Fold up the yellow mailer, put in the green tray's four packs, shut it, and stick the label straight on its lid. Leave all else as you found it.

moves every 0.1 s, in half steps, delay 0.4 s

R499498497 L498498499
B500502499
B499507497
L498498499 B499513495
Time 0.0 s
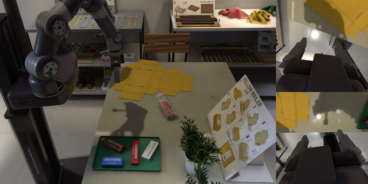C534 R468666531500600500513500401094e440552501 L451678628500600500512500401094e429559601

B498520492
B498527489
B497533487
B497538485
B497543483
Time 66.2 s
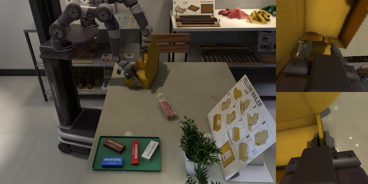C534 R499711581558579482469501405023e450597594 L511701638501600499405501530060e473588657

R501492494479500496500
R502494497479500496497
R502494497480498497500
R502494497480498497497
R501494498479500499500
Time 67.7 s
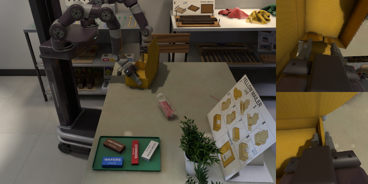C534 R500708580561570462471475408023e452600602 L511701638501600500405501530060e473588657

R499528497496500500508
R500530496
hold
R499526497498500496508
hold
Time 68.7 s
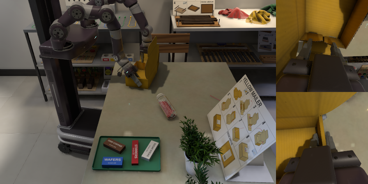C534 R500710579559570461470474408025e453602602 L511701638501600499405501530060e473588657

R499522490476498502500
R499520490481500500508
R499520490487502499508
hold
R498522492490504497508
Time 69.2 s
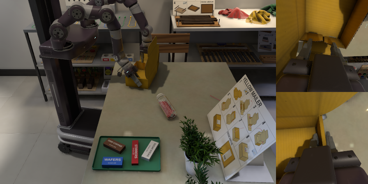C534 R500710579559570459472471409027e453602603 L511701638501600499405501530060e473588657

hold
R498520492493504496508
hold
hold
R498516496507504497510
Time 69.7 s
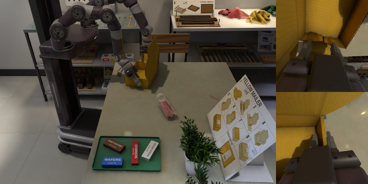C534 R500710579558569456474465410030e453603604 L511701638501600499405501530060e473588657

R497512501522506499507
R496506502523506497500
R497500501520504498500
R496498502519502500500
R496496502522502499500
R499496506526502499500
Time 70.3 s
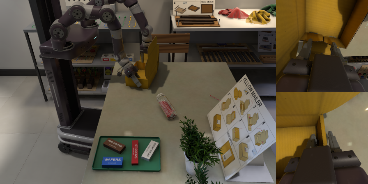C534 R500711580556573461472473408037e453601602 L511701638501600499405501530060e473588657

R499496509527500498500
R499498506517500499500
R499500502507500500500
R500500500
hold
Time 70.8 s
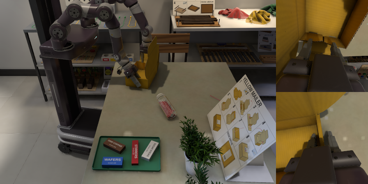C534 R499710581555580476469493405037e451597596 L511701638501600500405501530060e473588657

R500502500500500500480
R500508500
R497514501 L495508501
R497516501 L492488502
R500514500 L489462503
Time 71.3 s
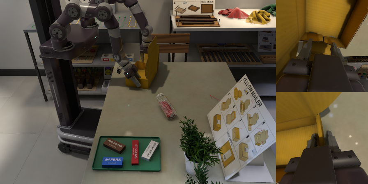C534 R499710581556581482469501405037e450596593 L511701638501600500405501530060e473588657

R500512500 L489436503
L490426505498496499500
L497426517495474490500
L505432531488452481534
L517456550486444477500
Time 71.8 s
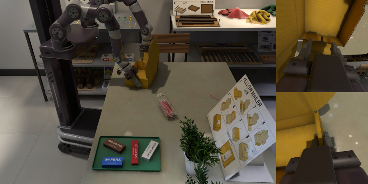C534 R499713581555581482469501405017e450598593 L510697639500600500405500530060e471584657

L529480567486442477500
L536494571484444476500
L538502572484444476500
L539502575482444475500
L538504572481446474500
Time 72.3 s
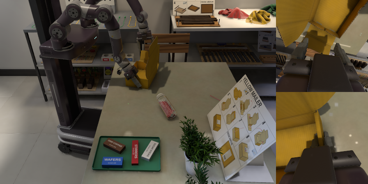C534 R499713581555582483469501405017e450598593 L511679646514599494401514500094e462568666

L536514571481446474500
L537526567478448475500
L529544545470450480500
L521558522463452487500
L513556506454456498500
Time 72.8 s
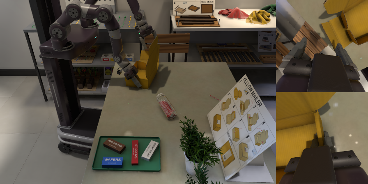C534 R499713581554582483469501405017e450598593 L521679666541591492422530446094e463567677

L505544499452464506500
L503524499471478506500
L499508497489494503500
hold
L498500499
